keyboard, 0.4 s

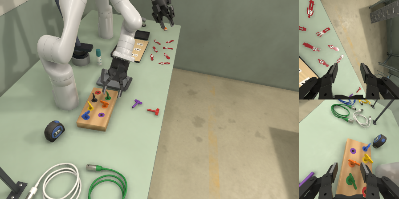R -105 616 648, -22 70 -68, -95 -30 -1, 56. L 146 506 1118, 47 85 -25, 68 -53 -50, 56. Camera 717, 7 71 71, 100 -9 0

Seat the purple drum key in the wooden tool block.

R> d20 w7 i7 q19 j14 x1
